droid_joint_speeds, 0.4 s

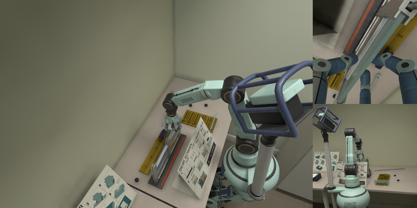R joints 5 6 109 1 58 5, 397 -35 219, -5 0 -100, 98 -18 -5, 25, tips 0 -21 146, 17 11 146, -17 11 146. Torso joints 224. Base. Camera 213 721 1266, 24 -65 -72, -96 -27 -8

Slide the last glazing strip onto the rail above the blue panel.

[0.01, -0.07, -0.06, 0.00, 0.13, -0.01, 0.82, 0.000, 0.000, 0.000, 0.000, 0.000, 0.000, 0.000, 0.000, 0.000, 0.000, 0.000, 0.000, 0.000]
